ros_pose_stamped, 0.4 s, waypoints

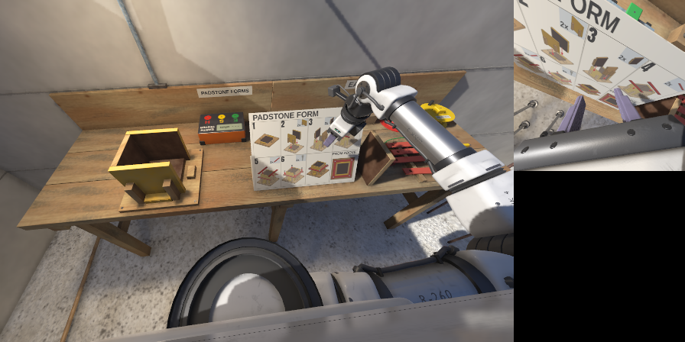R 670 -312 227, 31 0 -95, 61 -77 20, 52. Base. Camera 243 -9 649, 60 -7 -80, -11 -99 0
pose: {position: {x: 0.6699, y: -0.3119, z: 0.2266}, orientation: {x: 0.929, y: 0.335, z: 0.149, w: 0.055}}
gripper: {position: 0.0518}
base: {forward: 0.0000, left: 0.0000, turn_left: 0.000}

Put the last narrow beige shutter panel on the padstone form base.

pose: {position: {x: 0.6558, y: -0.4651, z: 0.2182}, orientation: {x: 0.976, y: 0.110, z: 0.187, w: 0.026}}
